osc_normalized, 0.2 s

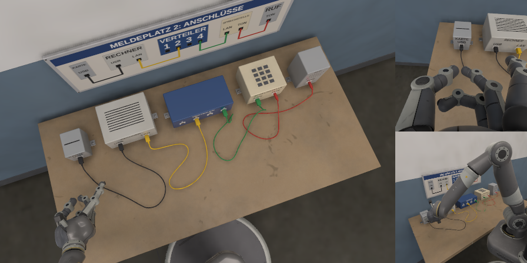R 576 250 999, 74 -19 -64, -25 -97 0, 4, tips 0 -17 176, 30 97 175, 0 10 179, -30 -25 119. Base. Camera 346 -74 2025, 20 -14 -97, -56 -83 1

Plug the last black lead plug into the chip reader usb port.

[-0.018, -0.002, 0.009, 0.000, 0.000, 0.000, 0.96, 0.000, 0.000, 0.000, 0.000, 0.000, 0.000, 0.000, 0.000, 0.000, 0.000, 0.000, 0.000, 0.000, 0.000, 0.000]
